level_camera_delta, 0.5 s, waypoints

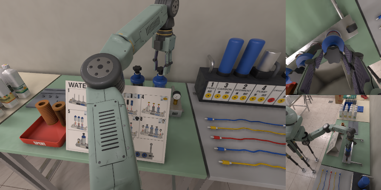R 86 284 579, 0 100 0, 75 0 -66, 50. Base. Camera 544, 0 61 79, 100 0 0

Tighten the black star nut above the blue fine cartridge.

R500500500500365500500
